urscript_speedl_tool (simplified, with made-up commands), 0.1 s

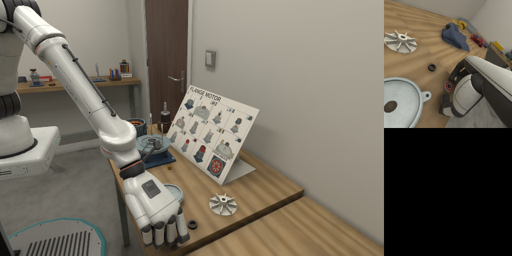R -61 514 421, 2 100 -1, 75 -2 -67, 28, tips 23 32 155, 24 100 156, 9 62 106, -14 57 94, -30 55 85. Base. Camera 512, 1 41 91, 100 -3 0

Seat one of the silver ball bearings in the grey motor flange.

speedl(in_tool([0.000, 0.000, 0.000, 0.00, 0.00, 0.00]), a=5)
rq_move(204)
set_thumb([0.000, 0.000, 0.000])
set_index([0.000, 0.000, 0.000])
set_middle([0.000, 0.000, 0.000])
set_ring([0.000, 0.000, 0.000])
set_little([0.000, 0.000, 0.000])
set_base([0.000, 0.000, 0.00])
